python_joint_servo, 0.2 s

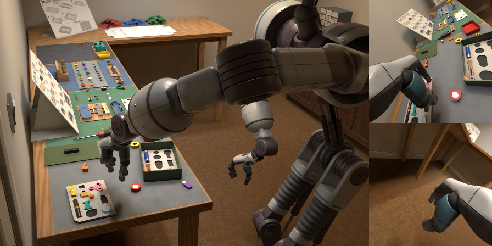R joints 11 63 -86 110 -23 -82 160, 74 -415 515, 0 -1 -100, 50 -86 1, 60, tips 21 18 153, 30 98 155, 6 98 154. L joints 125 29 -131 98 98 -19 1, 721 7 929, 1 2 -100, -48 88 1, 26, tips 22 -25 153, 22 -89 154, 9 -54 92. Torso joints 501. Base. Camera 806 1131 1676, -24 -86 -45, -97 26 2
right.servo_j([0.197, 1.100, -1.496, 1.920, -0.404, -1.425, 2.792])
right.gripper.move(0.060)
right.move_thumb(0.021, 0.018, 0.153)
right.move_index(0.030, 0.098, 0.155)
right.move_middle(0.006, 0.098, 0.154)
left.servo_j([2.185, 0.502, -2.293, 1.714, 1.710, -0.330, 0.021])
left.gripper.move(0.026)
left.move_thumb(0.022, -0.025, 0.153)
left.move_index(0.022, -0.089, 0.154)
left.move_middle(0.009, -0.054, 0.092)
torso.move(0.501)
base.move(0.000, 0.000, 0.000)

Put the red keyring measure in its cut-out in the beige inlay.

right.servo_j([0.197, 1.099, -1.496, 1.922, -0.403, -1.429, 2.790])
right.move_thumb(0.022, 0.018, 0.153)
left.servo_j([2.223, 0.520, -2.340, 1.822, 1.369, -0.310, 0.443])
left.gripper.move(0.023)
left.move_thumb(0.022, -0.028, 0.153)
left.move_index(0.022, -0.085, 0.154)
left.move_middle(0.009, -0.054, 0.091)
